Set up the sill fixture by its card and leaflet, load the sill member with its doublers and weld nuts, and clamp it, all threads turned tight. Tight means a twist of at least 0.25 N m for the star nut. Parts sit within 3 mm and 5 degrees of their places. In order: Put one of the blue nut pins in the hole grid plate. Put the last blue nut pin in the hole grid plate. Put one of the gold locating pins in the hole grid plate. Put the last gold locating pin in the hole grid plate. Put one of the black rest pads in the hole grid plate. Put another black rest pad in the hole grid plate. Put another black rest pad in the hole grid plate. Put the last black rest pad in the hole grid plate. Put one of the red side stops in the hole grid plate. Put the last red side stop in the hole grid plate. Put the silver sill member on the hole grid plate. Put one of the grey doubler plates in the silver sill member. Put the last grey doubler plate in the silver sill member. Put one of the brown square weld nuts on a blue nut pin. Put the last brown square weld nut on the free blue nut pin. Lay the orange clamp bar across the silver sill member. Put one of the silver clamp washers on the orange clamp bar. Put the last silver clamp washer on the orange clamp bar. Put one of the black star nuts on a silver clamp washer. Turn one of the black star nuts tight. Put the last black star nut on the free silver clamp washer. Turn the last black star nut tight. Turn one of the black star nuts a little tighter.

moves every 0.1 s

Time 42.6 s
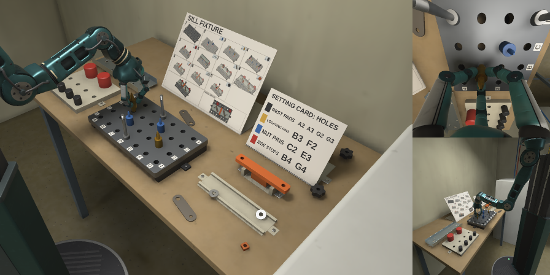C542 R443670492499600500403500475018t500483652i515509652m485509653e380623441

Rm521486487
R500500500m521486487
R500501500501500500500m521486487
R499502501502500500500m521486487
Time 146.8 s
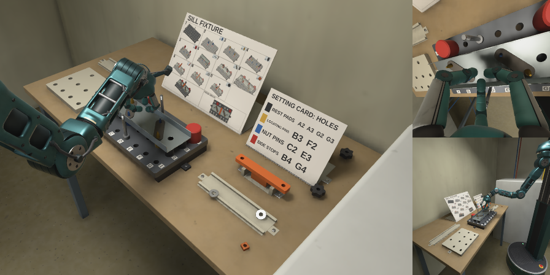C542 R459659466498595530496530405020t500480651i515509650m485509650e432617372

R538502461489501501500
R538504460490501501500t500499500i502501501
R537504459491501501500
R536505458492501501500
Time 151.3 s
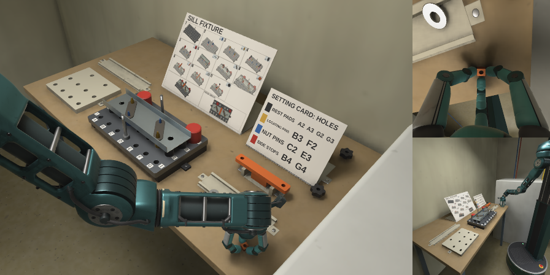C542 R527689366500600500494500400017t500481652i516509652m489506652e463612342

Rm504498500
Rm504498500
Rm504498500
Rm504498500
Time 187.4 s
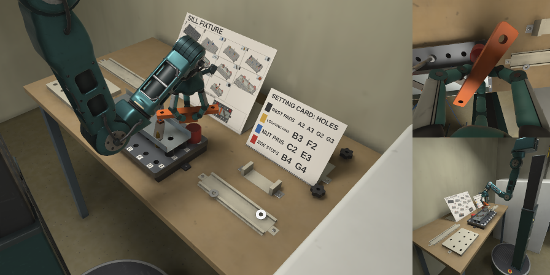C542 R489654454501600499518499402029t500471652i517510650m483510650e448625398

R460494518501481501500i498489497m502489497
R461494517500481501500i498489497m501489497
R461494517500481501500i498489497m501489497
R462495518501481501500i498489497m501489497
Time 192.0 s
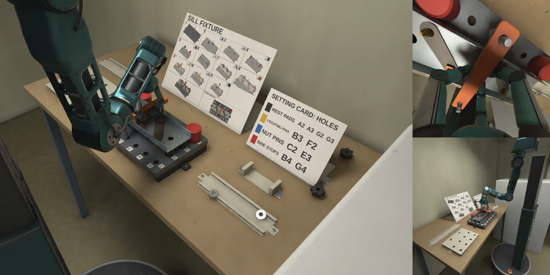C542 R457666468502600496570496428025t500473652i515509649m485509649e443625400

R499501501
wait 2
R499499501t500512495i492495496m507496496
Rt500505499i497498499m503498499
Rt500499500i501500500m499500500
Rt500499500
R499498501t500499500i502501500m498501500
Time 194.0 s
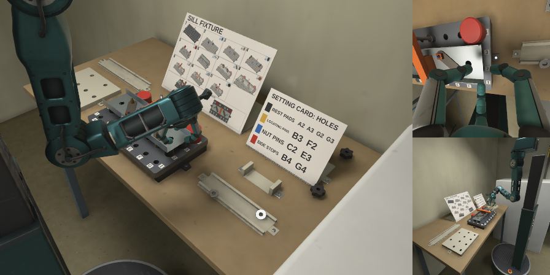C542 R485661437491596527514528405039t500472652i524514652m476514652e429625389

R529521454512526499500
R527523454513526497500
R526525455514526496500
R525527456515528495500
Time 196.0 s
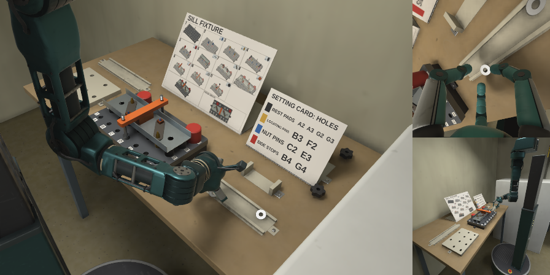C542 R510679406520589541459545421041t500471653i525514652m476514652e431626394

R501500501496497501500
hold
hold
hold
R500504502
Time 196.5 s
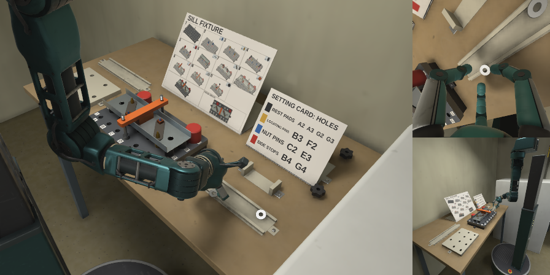C542 R510679406519591538461542418041t500471653i525514652m476514652e432626393

R501509504
R502512505
R502512505
R502510504
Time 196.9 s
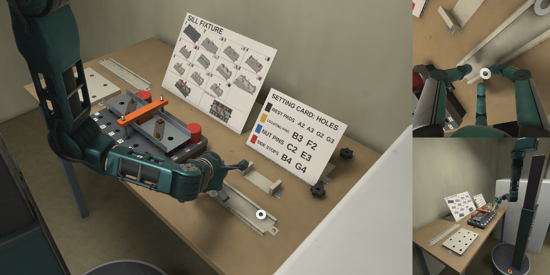C542 R511683408518591538461542418041t500471653i525514652m476514652e432626393

R502507503t500504499i498499500m502499500
R501504502t500509499i493496500m506496500
Rt500513500i491495501m510494501
Ri491495501m510494500
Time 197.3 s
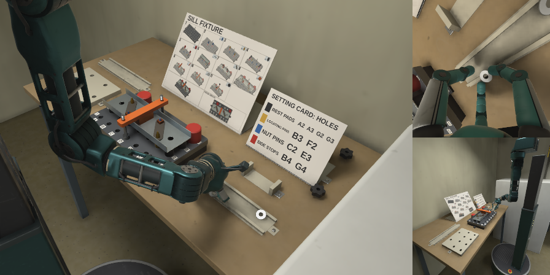C542 R511685408519591538461542418028t500479652i519511652m480512653e433626393

Rt500502499i497498499m504498498
R500502500t500507497i491495496m510494495
Rt500509496i487493494m513493494
hold
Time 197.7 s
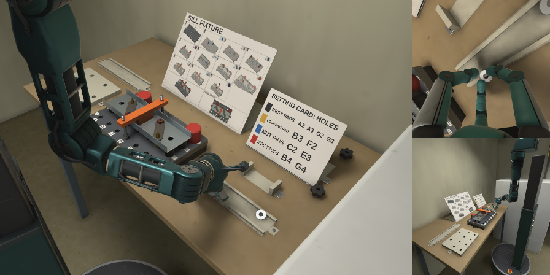C542 R511685409519591538461542418018t500488650i517510652m483510652e433626393

hold
R500494500i487493494
R499486502500499501500
R495480506499495501500m513493493
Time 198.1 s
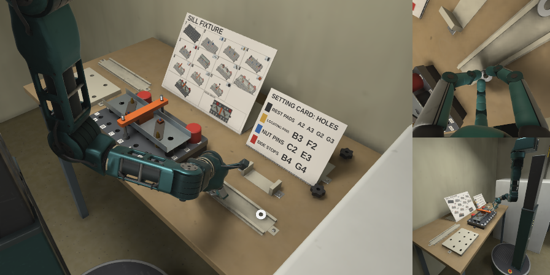C542 R511682409518591538461542418014t500492649i516510653m484510653e432626393

R488478512499490501500
R480477519498485502500
R473477525498482503500
R470477529498481503500
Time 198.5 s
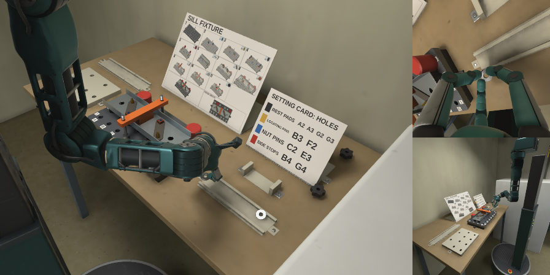C542 R503673416508592538477539411014t500492649i517510653m484509653e430626393

R468478530499481502500
R468480529500482502500
R467481528500482502500
R467482527500481502500
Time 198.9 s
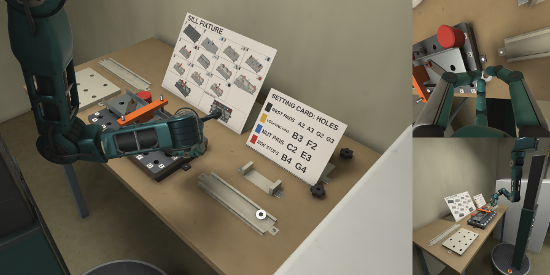C542 R489664428496593536500537407014t500492649i517510653m484509653e426625391

R466483527500481502500
R466485525501481502500
R466486524502481501500
R466488523502481501500
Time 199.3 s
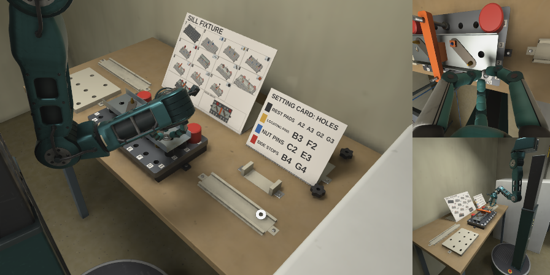C542 R474657439485593534525537410014t500492649i517510653m484509653e426625387

R466489523502481501500
R466489522503481501500
R465490521503481501500
R465491521503481501500
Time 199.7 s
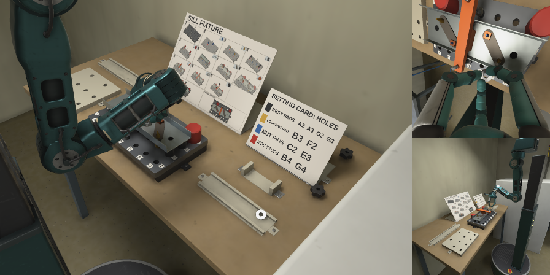C542 R459652448476592530549539422014t500492649i517510653m484509653e428625384

R466492520504481500500
R467494519504482500500
R470498518503483500500
R477504514503485501500
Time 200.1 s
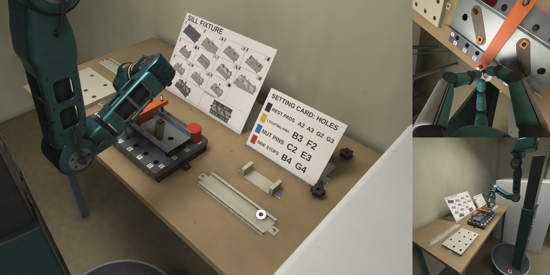C542 R447650455470591527566541436014t500492649i517510653m484509653e433626384

R485508510502488501500
R493506505
R498502502501498500500
R500501500
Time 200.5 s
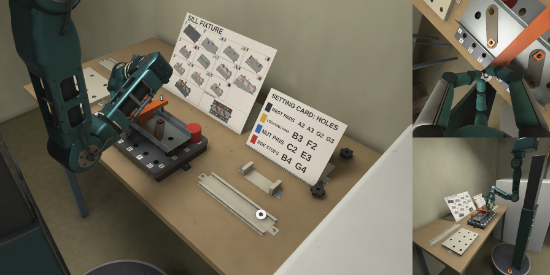C542 R441652458466591524573542447014t500492649i517510653m484509653e434626385

hold
hold
R500501500
R500503499
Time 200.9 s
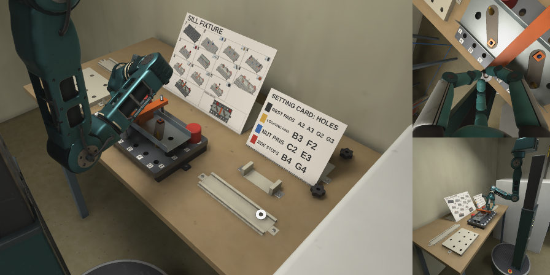C542 R441652458466591525574542447014t500492649i517510653m484509653e434626385

R500506499
R500508499
R500509500
R500509500
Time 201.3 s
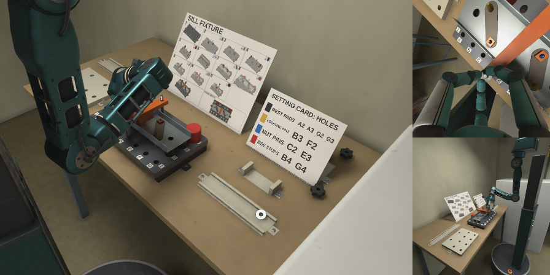C542 R441655457466591525574542447014t500492649i517510653m484509653e434626384

R500509500
R500508500
R500506500
R500503500
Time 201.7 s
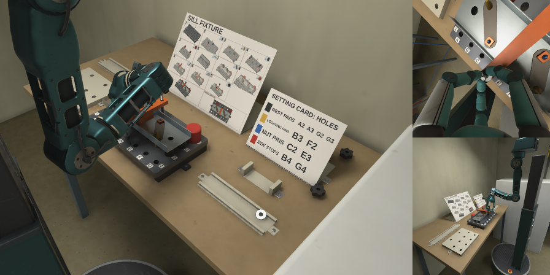C542 R441658458466591525574542447014t500492649i517510653m484509653e433626383

Rt500495501i492495495m508495495
R501501500t500488503i500500498m500500498
R501500500t500483503i506503499m494503499
R500499500t500486503i507504500m494504500
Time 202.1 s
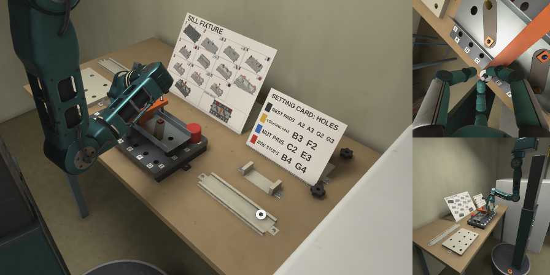C542 R441658458466591525574542447026t500479651i519511652m481511652e433626383

R500498500m494504501
R500497500
Ri501500500m499501500
hold
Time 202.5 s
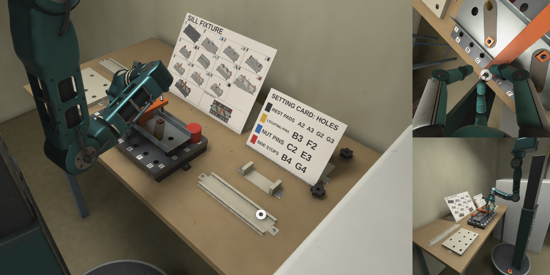C542 R441657458466591525574542447037t500474653i523513652m477513653e433626384

hold
R503492498500503500500t500498500i502501500m498501500
R508484495501506501500
R518487488501512501500t500498500
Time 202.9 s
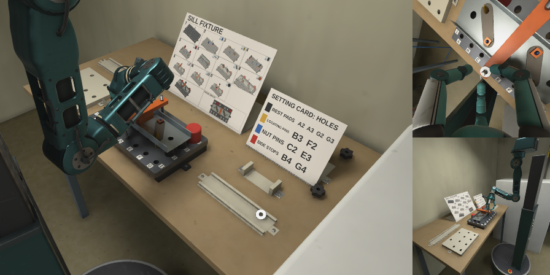C542 R444653456467590528570543443040t500472653i524514652m476514652e433625383

R527496482500516501500
R533503478500518501500
R536506477500519500500
R537509476500519500500
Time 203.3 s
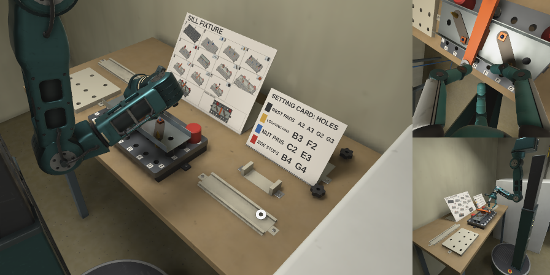C542 R458653448474589536552545427041t500471653i525514652m475514652e426625383

R538510475500519500500
R538510475501519500500
R537510474501519500500
R537512474501519499500
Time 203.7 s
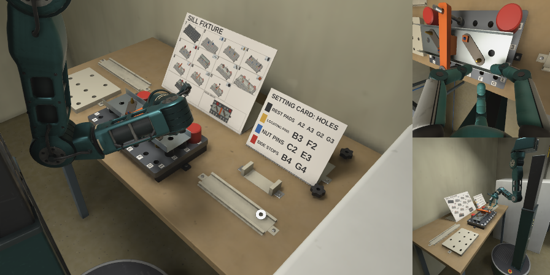C542 R474657437484588544530547417041t500471653i525514652m475514652e423625388

R537513474501519499500
R537513473501519499500
R537513472501519499500
R536513471502518499500
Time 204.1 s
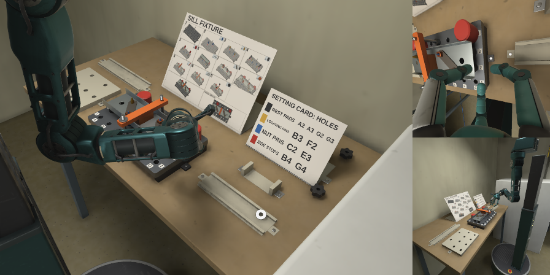C542 R489662426498587549507549413041t500471653i525514652m475514652e426625392

R536513470503519499500
R536513469503519499500
R536513469503519499500
R536513469503518498500
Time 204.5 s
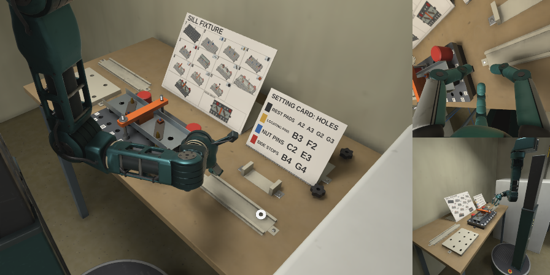C542 R505667413512584553484555418041t500471653i525514652m475514652e433626393

R536513468504518498500
R535513468504519498500
R535513467504519498500
R535514468504518497500
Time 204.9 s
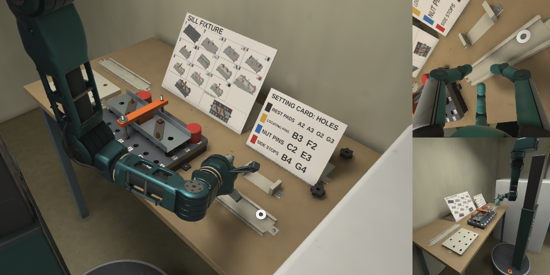C542 R520672400528580554466561428041t500471653i525514652m475514652e440626390

R535514469504518497500
R534515471505518498500
R532515474505518498500
R526514482504515498500
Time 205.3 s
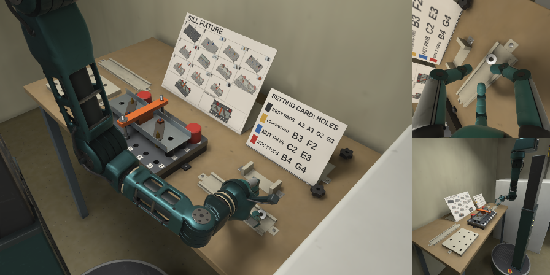C542 R534678388544575550451567444041t500471653i525514652m475514652e448625385

R518513491502511498500
R509508497501506499500
R503503500
hold
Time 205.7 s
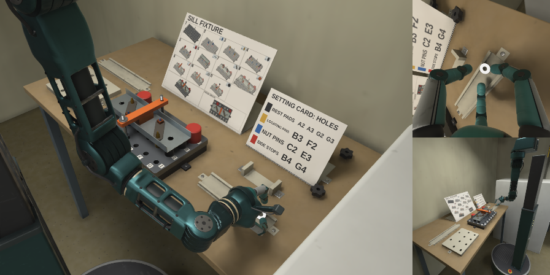C542 R538681386548573548448568449041t500471653i525514652m475514652e450625383

hold
R504504501503500501500
R508507503506499501500
R509509505
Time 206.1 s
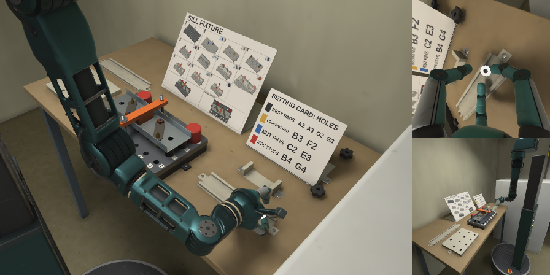C542 R540682387547571552448570452041t500471653i525514652m475514652e453624381

R507510506
R505508506
R503505504t500503500i498499500m502499500
R501503502t500509500i493496500m507496500
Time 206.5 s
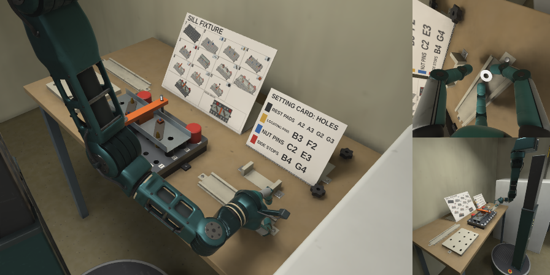C542 R542685389547571552447570452041t500472653i525514652m475514652e456624380

R501502501t500513500i490494500m510494500
Rt500508500i492496500m508496500
Rt500504498i495497498m506497498
Rt500504497i493496496m507496496
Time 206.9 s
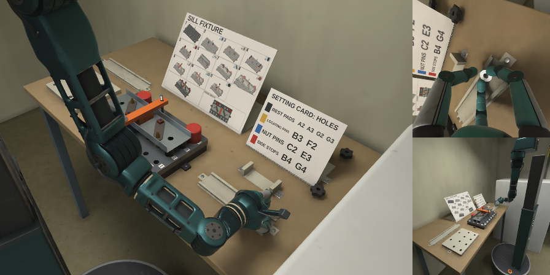C542 R542685389547571552447570452021t500483652i517510652m483510653e457624380

Rt500505497i493496496m508495495
Ri491495496m509495495
Rt500503499i490494495m510494495
Rt500503499m511494495
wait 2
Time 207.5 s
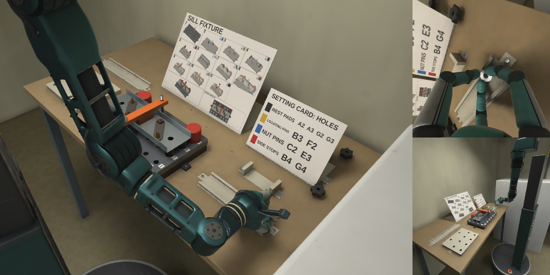C542 R542685389547571552447570452017t500490649i517510652m483510652e457624380

hold
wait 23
R500492501
R498484503499499501500
R491479513496497502500
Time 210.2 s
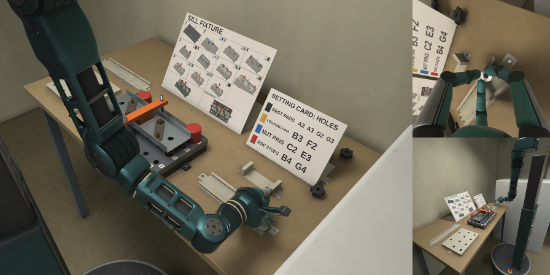C542 R542682390547572552447570451017t500490649i517510652m483510652e454624381

R484478524493494504500
R476480536491491505500
R471483543491490505500
R468485546492491505500
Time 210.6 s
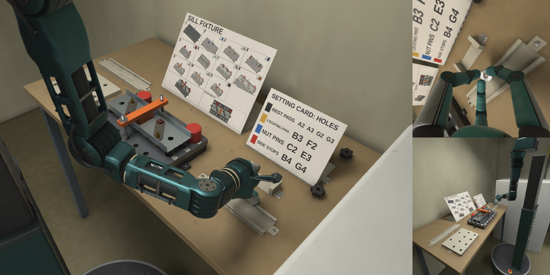C542 R532674403536580547449560438017t500490649i517510652m483510652e443626389

R468485545493491504500
R468485545495491503500
R468485544496491503500
R467485545496491503500
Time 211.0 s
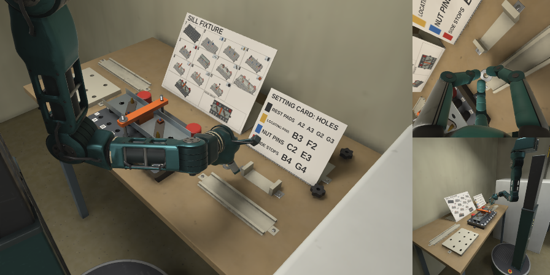C542 R520669420527586544454552428017t500490649i517510652m483510652e430626392

R467485545496491502500
R467486544497491501500
R467486544498490501500
R467485544499490501500
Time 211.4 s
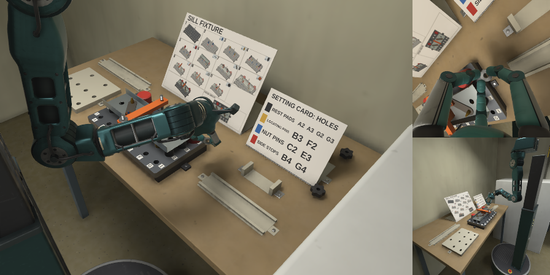C542 R504662441518589541464545418017t500490649i517510652m483510652e424625387

R467485544500491501500
R466485544500491501500
R465485544500490501500
R466486544500490501500
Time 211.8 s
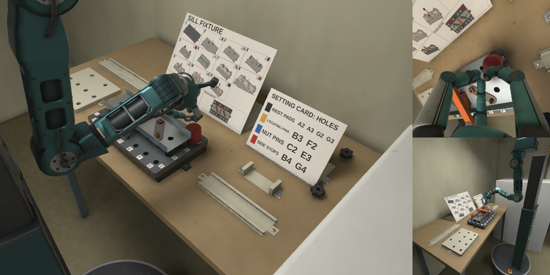C542 R490655459511590542475543413017t500490649i517510652m483510652e427625382

R466487544501491501500
R465487544501491500500
R466490542500491500500
R471498535500493500500
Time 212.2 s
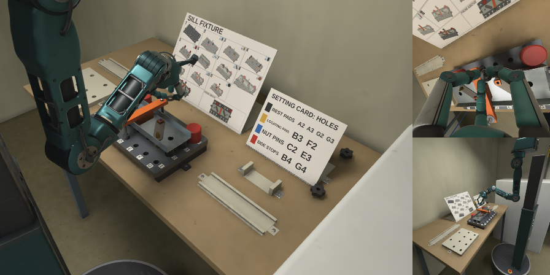C542 R475650477506590542487543411017t500490649i517510652m483510652e435626384

R479506526499495500500
R488507514
hold
hold
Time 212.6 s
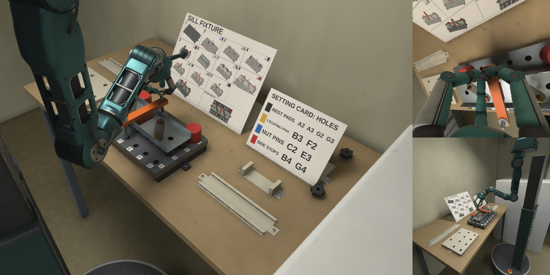C542 R469652485504591542491542410017t500490649i517510652m483510652e438626388

hold
hold
hold
hold
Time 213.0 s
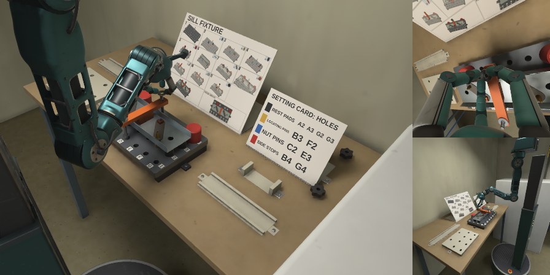C542 R469652484504591542491542410017t500490649i517510652m483510652e437626387

hold
hold
hold
hold
R500500500
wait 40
R499501500
R498502500
R498505500
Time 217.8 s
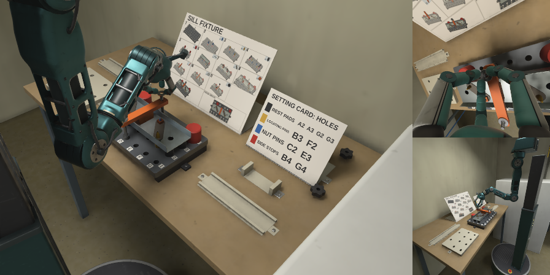C542 R469652484504591542491542410017t500490649i517510652m483510652e437626387

R499508500
R500509500
R500509499500499500500
R500509499
